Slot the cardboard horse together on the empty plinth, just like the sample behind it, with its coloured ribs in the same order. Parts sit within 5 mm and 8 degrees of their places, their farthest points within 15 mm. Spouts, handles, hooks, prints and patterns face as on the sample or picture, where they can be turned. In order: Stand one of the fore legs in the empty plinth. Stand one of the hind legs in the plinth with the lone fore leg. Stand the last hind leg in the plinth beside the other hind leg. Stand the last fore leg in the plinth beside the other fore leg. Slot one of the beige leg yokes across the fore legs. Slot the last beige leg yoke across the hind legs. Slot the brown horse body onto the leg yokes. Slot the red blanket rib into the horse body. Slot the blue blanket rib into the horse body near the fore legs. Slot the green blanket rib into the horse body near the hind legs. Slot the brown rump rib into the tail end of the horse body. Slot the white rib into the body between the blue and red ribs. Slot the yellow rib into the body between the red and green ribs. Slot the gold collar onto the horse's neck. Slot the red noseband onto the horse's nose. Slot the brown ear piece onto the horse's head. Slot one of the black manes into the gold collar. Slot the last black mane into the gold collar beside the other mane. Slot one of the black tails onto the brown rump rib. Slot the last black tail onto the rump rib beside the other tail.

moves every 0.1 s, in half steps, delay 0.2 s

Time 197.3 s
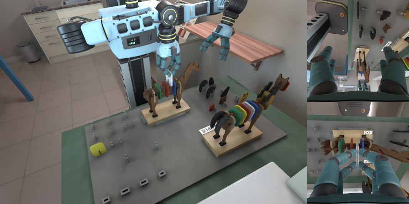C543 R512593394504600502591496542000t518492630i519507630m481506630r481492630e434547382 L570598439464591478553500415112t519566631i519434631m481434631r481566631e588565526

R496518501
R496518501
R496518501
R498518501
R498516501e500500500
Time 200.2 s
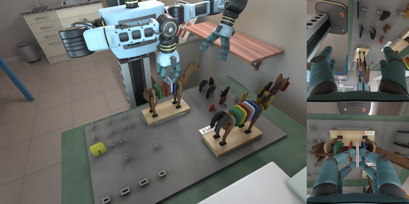C543 R512602394504600502591496542006t518489630i519510631m481510631r481488630e434550381 L570598439464591478553500415112t519566631i519434631m481434631r481566631e588565526

Rt500498501i500504500m500504500r500498501
Rt500498501m500504500
Rt500498501
hold
Rr500499500
Rt500499500
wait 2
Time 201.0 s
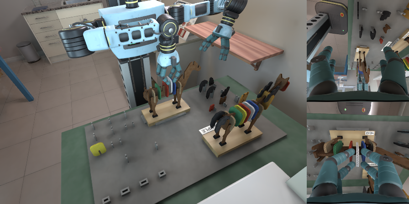C543 R512602394504600502591496542013t518486631i519515631m481515631r481486631e434550381 L570598439464591478553500415112t519566631i519434631m481434631r481566631e588565526

hold
R498488501
R499476503
R497470503497502505500
R497470503496504508500
R496478501496506508500
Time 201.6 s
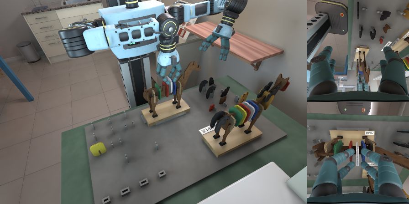C543 R512601394504600502591496542014t518485631i519515631m481515631r481485631e434550381 L570598439464591478553500415112t519566631i519434631m481434631r481566631e588565526

hold
hold
Rt500504500i500495500m500496500r500505500
hold
Rt500505500i500495500m500496500r500505500
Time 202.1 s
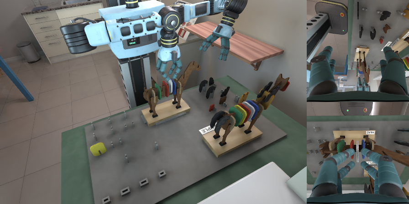C543 R511597394500600500592500540014t518485631i519515631m481515631r481485631e436547382 L570598439464591478553500415112t519566631i519434631m481434631r481566631e588565526

Rt500505500i500495500m500495500r500505500
Rt500505500i500495500r500505500
Rt500505500i500495500m500495500r500505500
Rt500504500i500496500m500495500r500504500
Rt500504498i500494497m500494497r500506497
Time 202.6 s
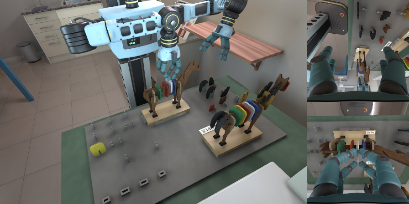C543 R511597394500600500592500540000t518492631i519508631m481509631r481492631e436547382 L570598439464591478553500415112t519566631i519434631m481434631r481566631e588565526

Rt500507497i500488495m500489495r500512495
Rt500504498i500493497m500494497r500507497
Rm500495498r500506498
hold
Rt500503499i500495498m500495498r500505498
R498500501m500496498
R498504501
R498508501
R496512501
R496514501t500503498
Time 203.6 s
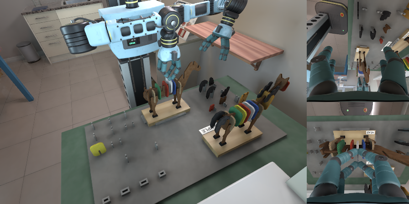C543 R511597394500600500592500540000t518494631i519506631m481507631r481494631e436548382 L570598439464591478553500415112t519566631i519434631m481434631r481566631e588565526

R496514501
R496516501t500505498i500492496m500492497r500508496
R498518501
R498518501i500491496
R498518501
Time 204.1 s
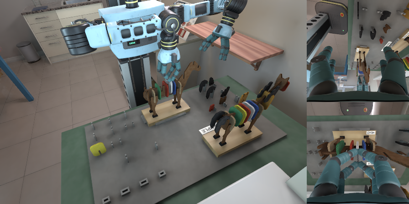C543 R511600394500600500592500540000t518494631i519506631m481507631r481495631e436549382 L570598439464591478553500415112t519566631i519434631m481434631r481566631e588565526

R496518501
R496518501t500506497m500491496r500508496
R496518501
R498518501
R498518501t500506498
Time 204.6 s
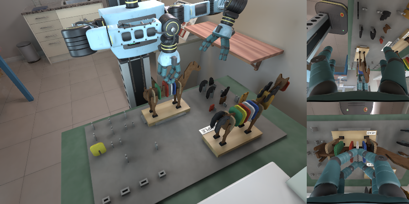C543 R511603394500600500592500540000t518494631i519506631m481507631r481495631e436550381 L570598439464591478553500415112t519566631i519434631m481434631r481566631e588565526

hold
hold
R497514499500498500500
hold
hold
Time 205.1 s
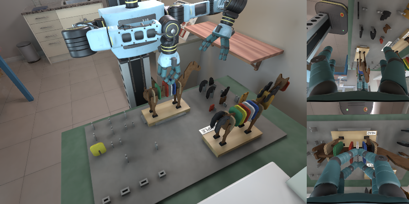C543 R511603394500600500592500540000t518494631i519506631m481506631r481495630e436551381 L570598439464591478553500415112t519566631i519434631m481434631r481566631e588565526

hold
R497496499
R495476497500502500500
R487444492500506500500e491470505
R473414484500514500500i500490496r500509497e477458506
R449416468500526500500t500507497i500489495m500490496r500511496e456460502
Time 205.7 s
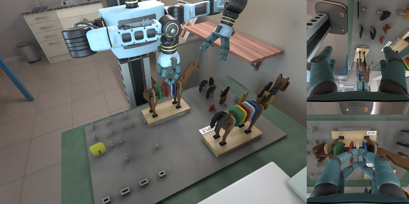C543 R511603394500600500591500540000t518494631i519506631m481506631r481494630e436551381 L570598439464591478553500415112t519566631i519434631m481434631r481566631e588565525

R430438454500538500500i500488495
R414476440500546500500t500502498i500494496m500495497r500505497
R407508430500550500500t500494500i500504499m500504499r500495499
R402532429500552500500t500488500i500511500m500511500r500488500
R402544429500552500500i500512500r500488500e406522498
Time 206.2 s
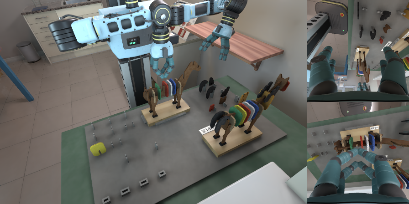C543 R503590387500600500597500524000t518494631i519506631m481507631r481495631e426545381 L570598439464591478553500415112t519566631i519434631m481434631r481566631e588565526

R401550432501554502500
R401552432501554502500i500505500
R401554432501554502500
R402554429500552500500m500501500
R402554429498552501500
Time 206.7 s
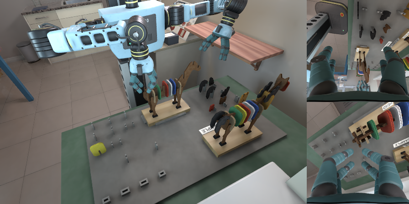C543 R484598373500600500599500488019t518483631i519517631m481517631r481483631e408550380 L570598439464591478553500415112t519566631i519434631m481434631r481566631e588565526

R401552430498552501500
R401552430499554503500e439524520
R401552432501554502500e442518524
R402552429501554502500
R403552431500552500500
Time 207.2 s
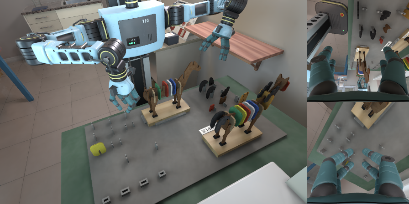C543 R466609359500600501589500454020t518482631i519518631m481518631r481482631e393556383 L570598439464591478553500415112t519566631i519434631m481434631r481566631e588565526

R402554429498552501500
R403554431498552501500
R406556433498552501500
R412556439498548501500
R431552451498538501500
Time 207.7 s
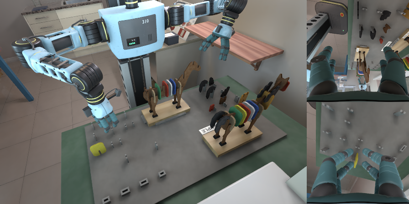C543 R447619344500600501567501426020t518482631i519518631m481518631r481482631e384560387 L570598439464591478553500415112t519566631i519434631m481434631r481566631e588565526

R451544468498526501500
R473528482
hold
hold
R498500501500502500500
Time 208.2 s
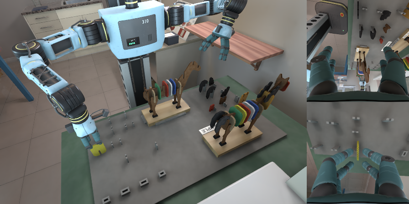C543 R435629335500600501547500412020t518482631i519518631m481518631r481482631e381564389 L570598439464591478553500415112t519566631i519434631m481434631r481566631e588565526

hold
hold
R501508504
R502516506
R502526506e504502499
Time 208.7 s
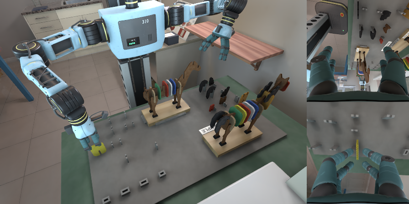C543 R434629334500600501546500411020t518482631i519518631m481518631r481482631e381564389 L570598439464591478553500415112t519566631i519434631m481434631r481566631e588565526

R499530504e505502496
R499528503
R499522503
hold
hold
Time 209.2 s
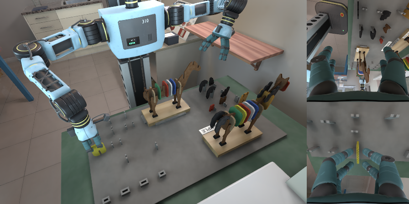C543 R434634335500600501546501411020t518482631i519518631m481518631r481482631e382564389 L570598439464591478553500415112t519566631i519434631m481434631r481566631e588565526

hold
Rt500504500i500496500m500495500r500504500
hold
Rt500504500i500496500r500504500
Rt500504500i500496500m500495500r500504500
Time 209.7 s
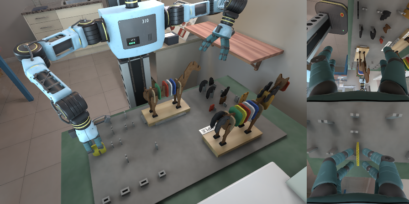C543 R434636335500600501546500411017t518484631i519517631m481516631r481483631e382565389 L570598439464591478553500415112t519566631i519434631m481434631r481566631e588565526

Rt500504500i500496500m500495500r500504500
Rt500504500i500496500m500495500r500504500
Rt500504500i500496500m500495500r500504500
Rt500504500i500496500m500495500r500504500
Ri500498500m500500499r500499500
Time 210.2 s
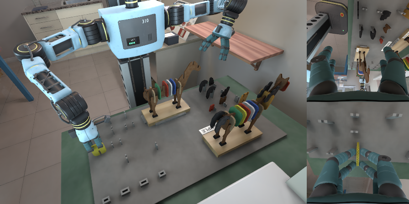C543 R434636335500600501546500411005t518490631i519511631m481510631r481489631e382565389 L570598439464591478553500415112t519566631i519434631m481434631r481566631e588565526

Rt500511494i500482491m500482490r500518491
Rt500522486i500466477m500466476r500534477
Rt500529478i500457462m500458463r500543463
Rt500528480i500459464
Ri500459464r500541465
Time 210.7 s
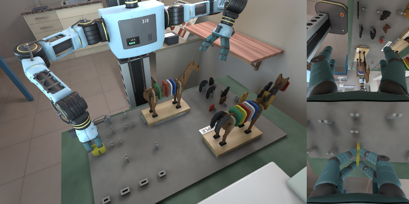C543 R434636335500600501546500411000t518493630i519509630m481507630r481491630e382565389 L570598439464591478553500415112t519566631i519434631m481434631r481566631e588565526

Rt500527481
hold
hold
hold
R498500501
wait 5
R501498504
hold
hold
hold
hold
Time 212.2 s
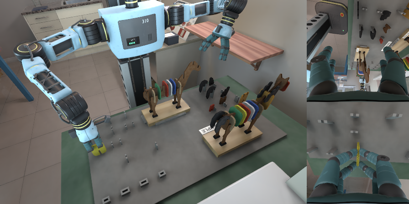C543 R434636335500600501546500411000t519494629i519508630m481507630r481492630e382565388 L570598439464591478553500415112t519566631i519434631m481434631r481566631e588565526

R499484503
R499466503
R499438503
R501416502
R501402502500498500500
R503394503500496500500
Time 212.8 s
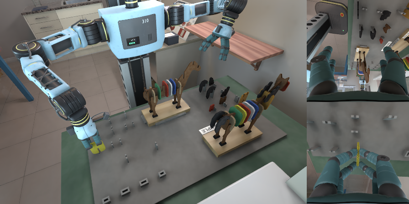C543 R435630335501600500546500411000t519494629i519508630m481507630r481492630e381564389 L570598439464591478553500415112t519566631i519434631m481434631r481566631e588565526

R513392513500490500500
R527394525500480500500e509466497
R547408539500470500500e513466496
R561426551500460500500
R573444560501454502500
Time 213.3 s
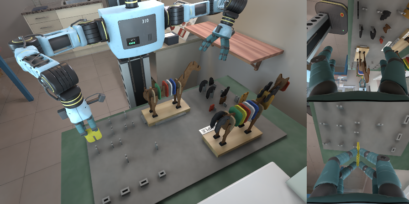C543 R437610337501600500552500414000t519494629i519508630m481507630r481492630e381559390 L570598439464591478553500415112t519566631i519434631m481434631r481566631e588565526

R576456563501450502500t500526482
R577462565500450500500
R577466565500448500500
R577466565502448499500
R576466563502448499500e545474483
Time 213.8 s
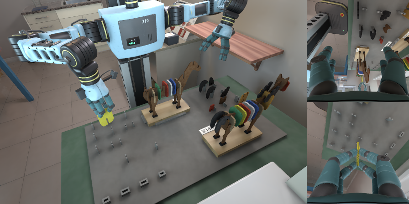C543 R451599348500600500575500434000t519494629i519508630m481507630r481492630e385554388 L570598439464591478553500415112t519566631i519434631m481434631r481566631e588565526

R576466563502450499500e546472485
R576466563499450498500e549476483
R577464565499450498500e554478484
R577464565499450498500
R577464565502450499500
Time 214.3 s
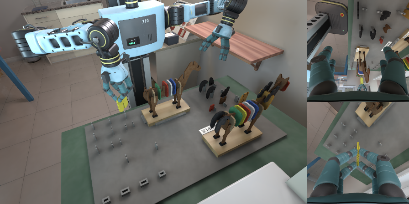C543 R466593360500600500593500464000t519494629i519508630m481507630r481492630e393550384 L570598439464591478553500415112t519566631i519434631m481434631r481566631e588565526

R576466563502450499500
R576466563502448499500
R576466563499448498500
R577466565499448498500e573476497
R577466565499450498500e576474500
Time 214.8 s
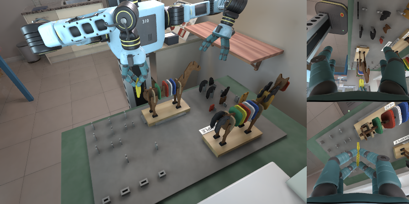C543 R482586373500600500600500497000t519494629i519508630m481507630r481492630e406546382 L570598439464591478553500415112t519566631i519434631m481434631r481566631e588565526

R577470565500450500500e579478503
R573480562502450499500e578482506
R565508554502456499500e566498503
R553536545501464497500
R534552531499476498500t500526483i500459463r500541464
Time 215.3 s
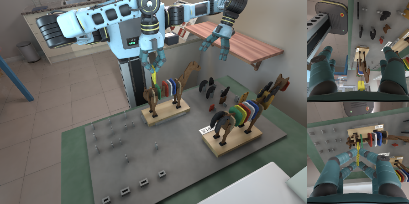C543 R497581385500600500595500531000t519494629i519508630m481507630r481492630e421541382 L570598439464591478553500415112t519566631i519434631m481434631r481566631e588565526

R516550518
R503536508
hold
hold
hold
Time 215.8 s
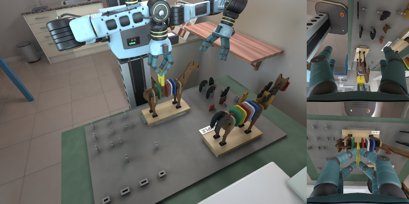C543 R503589390500600500590500544000t519494629i519508630m481507630r481492630e427544381 L570598439464591478553500415112t519566631i519434631m481434631r481566631e588565526

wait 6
R496502501
R496506501501498497500
R496510501
R496512499
R496514499
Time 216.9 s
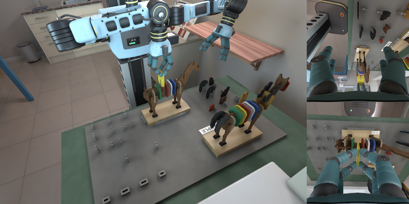C543 R503590390501600500590499544000t519494629i519508630m481507630r481492630e427545381 L570598439464591478553500415112t519566631i519434631m481434631r481566631e588565526

R496514501
R496514501
R496514501
R496516501
R498518501
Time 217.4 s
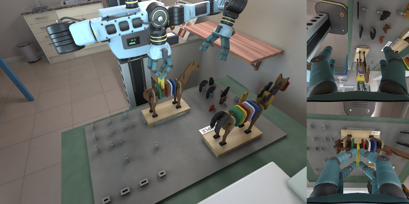C543 R503592390501600501590498544000t519494629i519508630m481507630r481492630e426546380 L570598439464591478553500415112t519566631i519434631m481434631r481566631e588565526

R498518501
R498518501
R498518501
R496518501
R496518501
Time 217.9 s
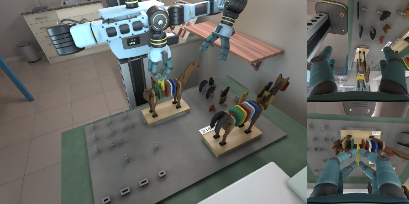C543 R503595390501600501590498544000t519494629i519508630m481507630r481492630e426548380 L570598439464591478553500415112t519566631i519434631m481434631r481566631e588565526

R496518501
R496518501
R498518501
R498518501
R498518501
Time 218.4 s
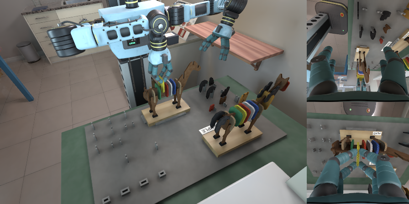C543 R502598390501600500590499544000t519494629i519508630m481507630r481492630e426549380 L570598439464591478553500415112t519566631i519434631m481434631r481566631e588565526

R496518501
R496518501
R496520501
hold
hold
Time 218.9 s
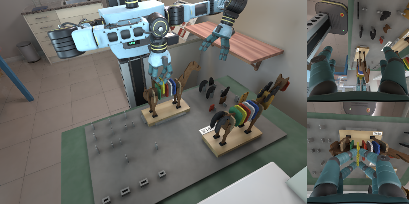C543 R503600390502600500590498544000t519494629i519508630m481507630r481492630e426550379 L570598439464591478553500415112t519566631i519434631m481434631r481566631e588565526

R496506501
hold
hold
hold
R498500501
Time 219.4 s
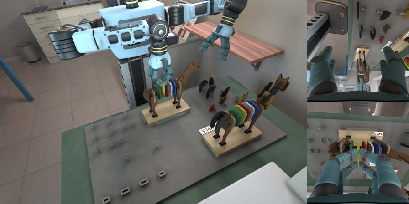C543 R503602390502600500590498544000t519494629i519508630m481507630r481492630e426551379 L570598439464591478553500415112t519566631i519434631m481434631r481566631e588565526

hold
Rt500525484
hold
R496500501t500516491i500471480m500472481r500528481
R496502501t500503499i500495498m500495498r500505498
Rt500498500i500502500m500502500r500498500
R496504501t500497500i500504500m500504500r500496500
Rt500497500i500503500
hold
Rm500501500
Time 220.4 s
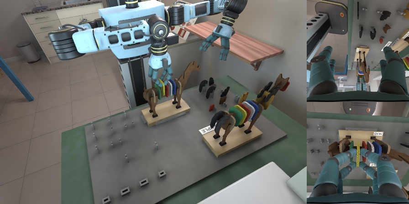C543 R503602390501600501590498544005t519491630i519511630m481510630r481489630e426551379 L570598439464591478553500415112t519566631i519434631m481434631r481566631e588565526

Rt500498500i500501500m500503500r500498500
Rt500497501i500502501r500498501
Rt500497501m500503501
Rt500497501m500502501r500498501
Ri500501500
Rr500499500
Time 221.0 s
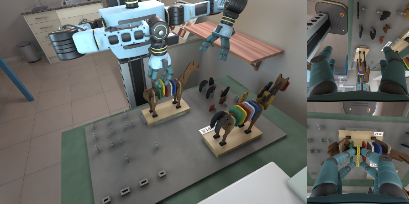C543 R503602390501600501590499544011t519487630i519514631m481514631r481486631e426551379 L570598439464591478553500415112t519566631i519434631m481434631r481566631e588565526

Rt500498501m500502500
Rt500497501
hold
hold
R496488501
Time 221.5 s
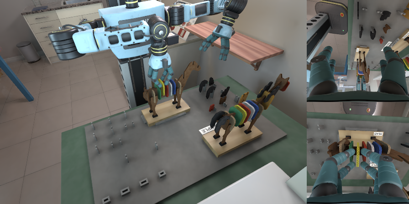C543 R503602390501600501590499544012t519486631i519515631m481514631r481486631e426551379 L570598439464591478553500415112t519566631i519434631m481434631r481566631e588565526

R496476501m500502501
R496470501498504501500
R499470503499510503500t500501500m500500501
Rm500499500
hold
hold
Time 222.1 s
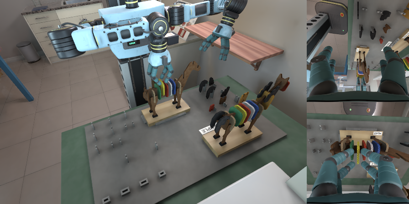C543 R502599390501600500590499543015t519484632i519514631m481516631r481485631e426549380 L570598439464591478553500415112t519566631i519434631m481434631r481566631e588565526

Rt500506500i500495500m500494500r500504500
hold
R496498501t500506500r500504500
Rt500506500i500495500m500494500r500504500
Rt500505499i500495500m500494499r500504500
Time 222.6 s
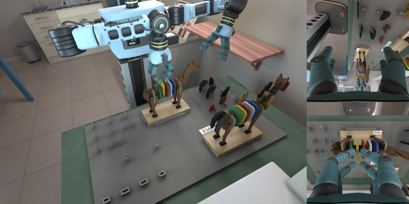C543 R503597390500600500591500540007t519489631i519512631m481512631r481487631e427549380 L570598439464591478553500415112t519566631i519434631m481434631r481566631e588565526

Rr500504500
Rt500502500i500496500m500497500r500504500
Rt500501500i500498500m500499500r500503500
Rt500504498i500494497m500495498r500505498
Rt500505498i500493497m500493497r500505498
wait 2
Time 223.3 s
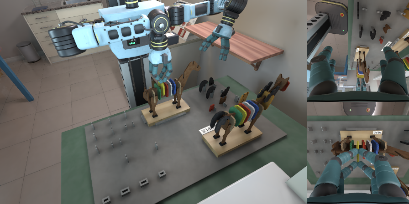C543 R503597390500600500591500540000t519494631i519507631m481505631r481493631e427549380 L570598439464591478553500415112t519566631i519434631m481434631r481566631e588565526

R498502501
R498506501i500494498m500495498
R498510501
R496512501r500504498
R496512501t500503498i500495497
R496514501t500508496i500487493m500487494r500512494
R498516501t500511494i500483490m500484491r500516491
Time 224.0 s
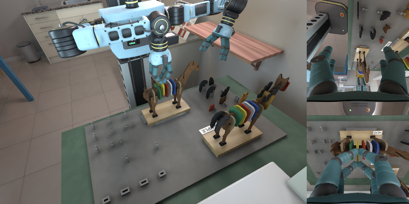C543 R503599390500600500591500540000t519495631i519507632m481505631r481493631e427549380 L570598439464591478553500415112t519566631i519434631m481434631r481566631e588565526

R497518499t500507497i500488494m500489494r500511495
R498518501t500506498i500491496m500492496r500508497
R498518501i500489496m500491496r500509496
R496518501i500491496m500492496r500508497
R496518501i500490496
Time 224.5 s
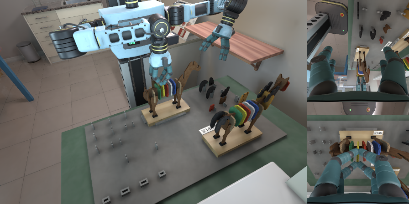C543 R503601390500600500591500540000t519496631i519507631m481505631r481493631e427550379 L570598439464591478553500415112t519566631i519434631m481434631r481566631e588565526

R496520501
R498520501t500505498
hold
R498514501
hold
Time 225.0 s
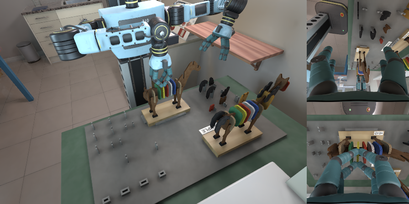C543 R503603390500600500591500540000t519496631i519507631m481505631r481493631e427552379 L570598439464591478553500415112t519566631i519434631m481434631r481566631e588565526

hold
R497496499 L509508489501500497500t500488500i500512500m500512500r500488500
R496480499498496501500 L520518477504500494500
R496468499495486497500 L538534456506500487500t500489500i500511500m500511500r500489500
R496460501490472495500t500506497m500491496e491474505 L552548440509500482500t500490499i500510499m500510499r500490499
R495466504487462492500t500507497i500488495m500490496r500510496 L564560428511500477500t500489500i500511500m500511500r500489500
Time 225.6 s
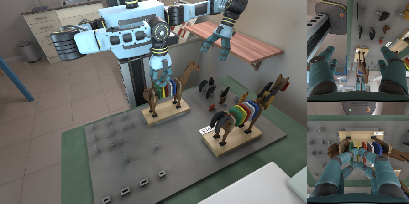C543 R503603390500600500591500541000t519496631i519507631m481505631r481493631e427552379 L571599438465591478553500415099t519557632i519442632m481442632r481558632e589565524

R495480504487454492500t500508496i500487494m500488495r500511495 L576570418513500475500t500489500i500511500m500511500r500489500
R494490502486452490500i500486493m500487494r500512494 L581576409514500474500t500488500i500512500m500512500r500488500
R496496499488450489500t500509495i500485492m500486493r500513493 L585578406516500472500t500488500i500511500m500511500r500489500
R494498500487450487500t500510495i500483492m500485492r500515493 L584578404516500472500t500488500i500511500m500511500r500489500
R494500502487450487500t500508497i500487494m500488494r500511495 L583578407515500470500t500488500i500512500m500512500r500488500e505506376
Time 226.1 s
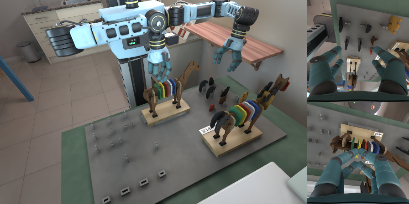C543 R502597390505600493579500561000t519496631i519507631m481505631r481493631e424548380 L584610424476596486552501415070t519542631i519456631m481456631r481544631e594564508

R494498502489452487500t500502499i500495498m500496498r500503498 L578574413514500472500t500488500i500512500m500512500r500488500
R494498502489452487500 L573566421512500473500t500488500i500512500m500512500r500488500
R494498502490450484500i500496498m500497498r500503498 L559552436508500478500t500495500i500512500m500512500r500487500
R494500502492450484500t500502498 L544538454505500484500t500495500i500506500m500506500r500494500
R494500502494450483500 L525522473503500489500t500497500i500506500m500506500r500494500
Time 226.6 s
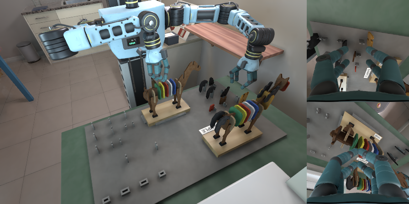C543 R502597390517598489555500584000t519495631i519507631m481505631r481492631e418550379 L601625407492600497552502415035t519524631i519472631m481472631r481527631e595566484

R494498502494450483500 Lt500494499i500506498m500506498r500494498
R494500500494450483500e461520503 L503504497t500488495i500518493m500518493r500482493
R495500497496450482500 Lt500499500i500501500m500501500r500499500
R496500499498450482500i500496498 Lt500503501
R496498499498452482500
